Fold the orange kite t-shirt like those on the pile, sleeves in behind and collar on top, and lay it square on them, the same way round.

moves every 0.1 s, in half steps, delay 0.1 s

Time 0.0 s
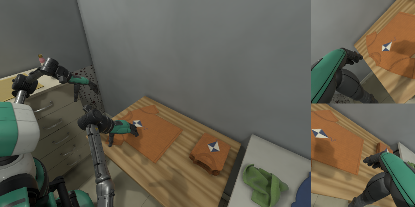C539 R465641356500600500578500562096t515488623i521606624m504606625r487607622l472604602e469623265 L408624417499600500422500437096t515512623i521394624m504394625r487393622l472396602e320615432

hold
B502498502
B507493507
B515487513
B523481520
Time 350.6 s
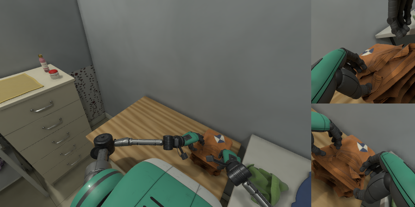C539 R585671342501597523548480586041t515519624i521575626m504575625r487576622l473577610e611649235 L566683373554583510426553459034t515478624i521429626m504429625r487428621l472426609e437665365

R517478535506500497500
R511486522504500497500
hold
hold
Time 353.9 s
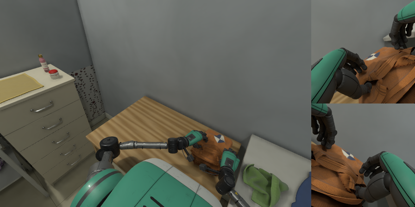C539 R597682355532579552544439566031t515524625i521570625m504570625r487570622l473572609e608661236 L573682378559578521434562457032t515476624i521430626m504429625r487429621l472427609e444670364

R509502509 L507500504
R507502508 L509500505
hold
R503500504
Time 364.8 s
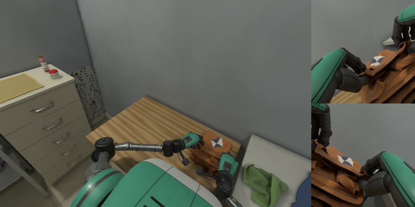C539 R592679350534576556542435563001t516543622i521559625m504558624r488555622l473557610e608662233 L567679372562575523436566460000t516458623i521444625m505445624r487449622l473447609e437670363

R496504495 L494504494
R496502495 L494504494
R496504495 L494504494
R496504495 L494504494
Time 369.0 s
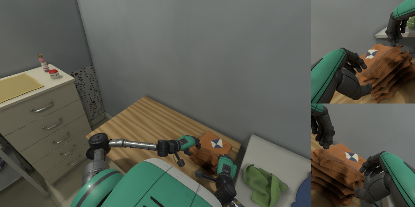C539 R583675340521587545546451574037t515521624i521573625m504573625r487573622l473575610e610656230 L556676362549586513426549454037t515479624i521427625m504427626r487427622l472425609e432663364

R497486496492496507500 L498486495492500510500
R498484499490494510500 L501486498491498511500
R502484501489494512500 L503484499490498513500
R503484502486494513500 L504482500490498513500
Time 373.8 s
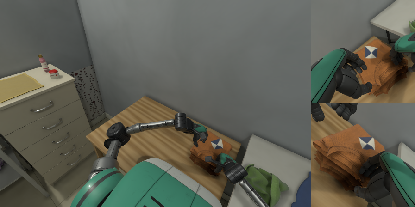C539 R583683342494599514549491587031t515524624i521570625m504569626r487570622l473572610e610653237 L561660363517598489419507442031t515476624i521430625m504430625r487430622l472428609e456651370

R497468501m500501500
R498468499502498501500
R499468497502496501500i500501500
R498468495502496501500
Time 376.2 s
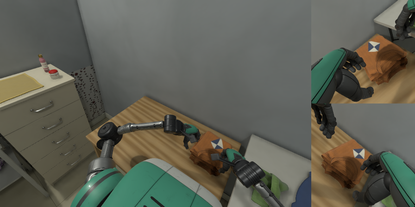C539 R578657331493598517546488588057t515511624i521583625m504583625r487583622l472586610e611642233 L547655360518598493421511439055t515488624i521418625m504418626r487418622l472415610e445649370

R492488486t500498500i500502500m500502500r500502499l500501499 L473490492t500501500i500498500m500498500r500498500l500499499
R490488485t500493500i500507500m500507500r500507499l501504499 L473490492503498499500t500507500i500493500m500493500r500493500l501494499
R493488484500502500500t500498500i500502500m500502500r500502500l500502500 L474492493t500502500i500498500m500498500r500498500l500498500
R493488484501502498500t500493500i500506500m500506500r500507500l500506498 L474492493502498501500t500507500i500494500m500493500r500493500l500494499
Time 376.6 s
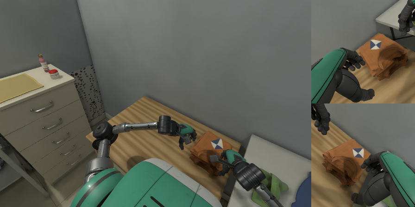C539 R576654328495598517547487587067t515506624i521588625m504588625r487589621l473590609e611641232 L542653358519598495422513439065t515493625i521413626m504413626r487412622l472410609e440647369

R492488486t500498500i500502500m500502500r500502500l500501500 L472490493502498501500t500503500i500498500m500498500r500498500l500498500
R492488486501502498500t500493500i500507500m500507500r500507500l500506498 L472490493504498500500t500508500i500493500m500493500r500493500l500494498
R493488487 L474492493t500506500i500494500m500494500r500494500l500495498
R496492491 L484494496
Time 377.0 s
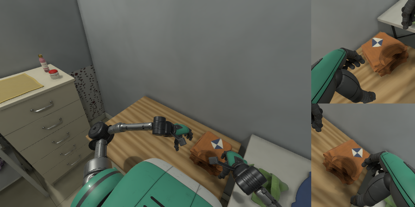C539 R575652326496598518548486587078t515500624i521593626m504593625r487594622l473593608e611640231 L537652357519598498423514438076t515499625i521407626m504408626r487407622l472406607e436646368

hold
hold
hold
hold
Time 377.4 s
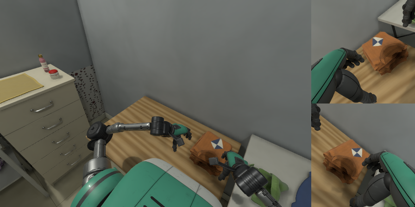C539 R575651325496598518548486587083t515498624i521595625m504596625r487597622l473595607e611640231 L535651357519598498423514438083t515502625i521405626m504404626r487404622l472403606e435646368

hold
R498498499
hold
hold
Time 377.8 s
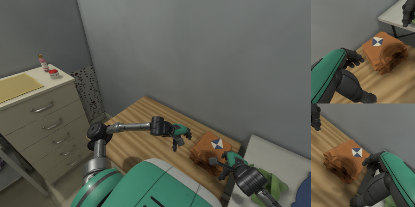C539 R574651325496598518548486587083t515498624i521595625m504596625r487597622l473595607e611640231 L535651357519598498423514438083t515502625i521405626m504404626r487404622l472403606e435646368

hold
hold
hold
hold
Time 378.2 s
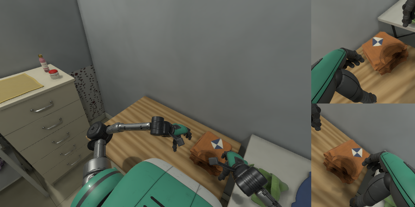C539 R574651325496598518548486587083t515498624i521595625m504596625r487597622l473595607e611640231 L535651357519598498423514438083t515502625i521405626m504404626r487404622l472403606e435646368

done
